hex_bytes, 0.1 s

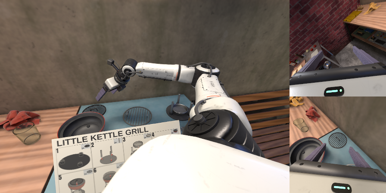R -223 345 571, -62 72 32, 53 9 84, 99. L -331 93 -517, -87 50 4, 25 37 89, 128. Base. Head -65 32. Camera 528, 0 53 85, 100 0 0

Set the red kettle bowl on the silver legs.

7707A180F81B7DB8E2896800800800800800800000800800800800800
